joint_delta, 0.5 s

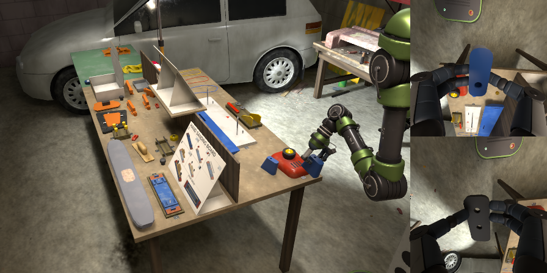R joints -16 -21 129 -43 -111 -88, 328 -229 243, 7 0 -100, -1 100 0, 31, tips 0 -24 128, 12 24 130, -12 24 130. L joints -15 -21 129 -43 -110 -89, 327 231 244, 7 1 -100, 0 100 1, 22, tips 0 19 129, 12 -20 130, -12 -20 130. Torso joints 838. Base. Camera -584 1119 1154, 77 -33 -54, -40 -92 -1

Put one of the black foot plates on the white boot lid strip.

R504499500501503498485t500513493i500492497m500491497 L496501501499496501485t500491496i500508497m500508497 B502459549
